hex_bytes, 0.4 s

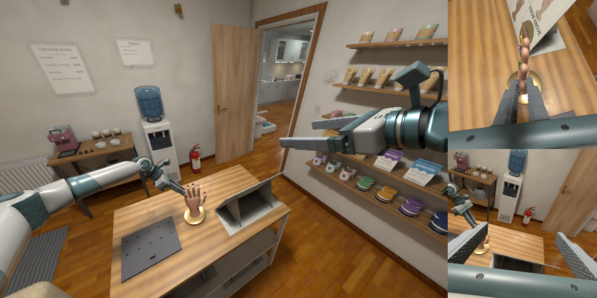R 211 171 368, -46 41 79, 83 -12 54, 128. L -223 609 573, 54 82 18, 39 -5 -92, 16. Base. Camera 842, 0 52 86, 100 0 0

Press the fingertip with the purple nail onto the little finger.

7FF8068078008008000008387FD7B7800800800FFF800800800
